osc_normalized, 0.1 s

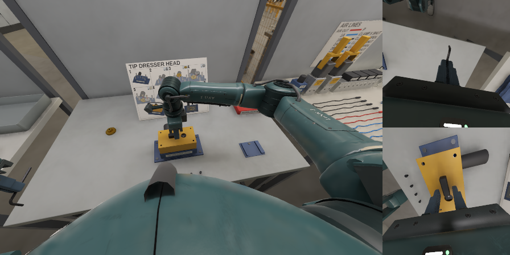R 439 -8 973, 0 1 -100, 100 0 0, 30. L 276 422 1048, 0 0 -100, -1 100 0, 4. Base. Head -10 50. Camera 105 -13 1399, 63 -11 -77, -17 -99 0

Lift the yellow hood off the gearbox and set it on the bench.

[0.002, 0.000, -0.009, 0.000, 0.000, 0.000, 0.46, 0.000, 0.000, 0.000, 0.000, 0.000, 0.000, 1.00, 0.000, 0.000, 0.000, 0.000, 0.000]
